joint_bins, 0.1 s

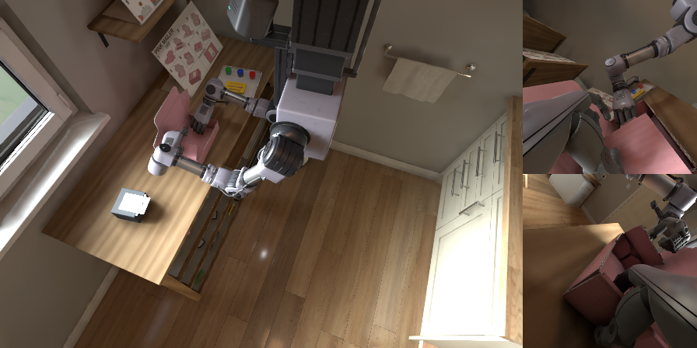R joints 16 -5 91 36 -88 -87, 525 -119 18, 29 7 -96, 4 100 8, 50, tips 15 14 124, 23 79 126, 5 79 125, -14 80 122, -35 80 110. L joints 24 -2 89 65 -93 -66, 534 46 125, 6 -51 -86, -10 85 -51, 30, tips 16 -16 108, 24 -78 110, 5 -43 74, -11 -40 66, -27 -38 60. Torso joints 659. Base. Camera -48 689 1286, 15 -44 -88, -96 -29 -2

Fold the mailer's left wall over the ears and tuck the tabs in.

128 128 128 128 128 128 130 128 128 128 128 128 128 128 128 128 128 128 128 128 128 128 128 130 129 130 128 129 81 128 128 128 128 128 128 128 128 128 128 128 128 128 128 128 128 128 128 128
